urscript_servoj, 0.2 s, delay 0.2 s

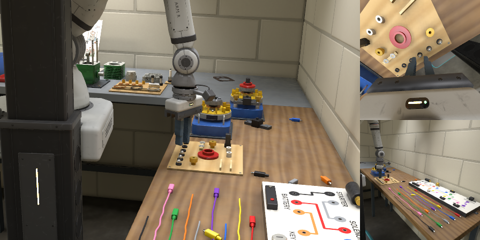R joints 92 28 140 1 12 36, 52 -332 48, 0 0 -100, -78 63 0, 20. Torso joints 548. Base. Camera -1195 -299 473, 96 -2 -28, -1 -100 4
servoj([1.5987, 0.4938, 2.4484, 0.0177, 0.2023, 0.6354])
rq_move(209)
set_torso([0.548])
set_base([0.000, 0.000, 0.0000])

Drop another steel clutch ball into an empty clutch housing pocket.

servoj([1.5981, 0.5273, 2.4443, 0.0144, 0.1735, 0.6388])
set_base([0.000, 0.000, -0.0001])
